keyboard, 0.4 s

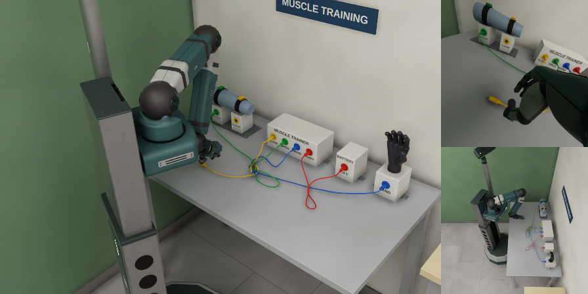R -116 1179 1644, -24 93 29, 78 0 63, 10, tips 18 29 106, 18 65 107, 6 43 74. Base. Camera 1228, -3 56 83, 100 6 0

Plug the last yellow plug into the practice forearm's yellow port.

> a17 f31 w17 q4
